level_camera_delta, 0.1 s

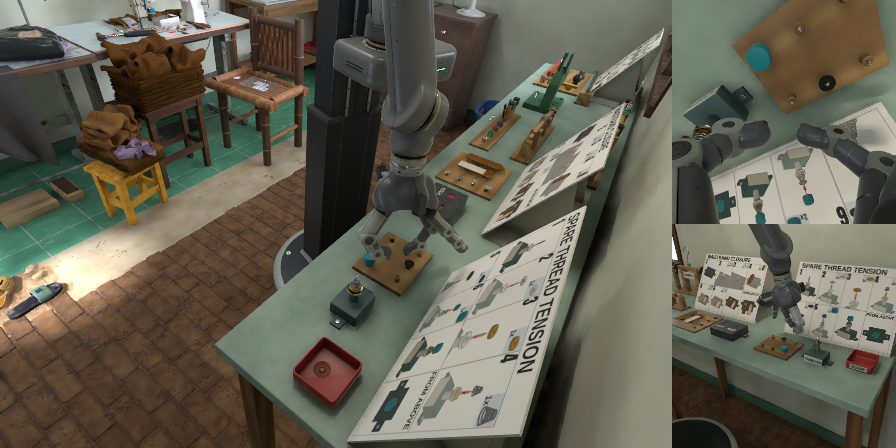R 159 518 532, 5 98 -18, 95 0 30, 24, tips 0 -25 158, 30 125 157, 0 22 160, -30 124 158. Camera 603, 5 65 76, 100 -8 0

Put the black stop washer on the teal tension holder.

R525520522494487497499t500500500i500501500m500500500r500501499
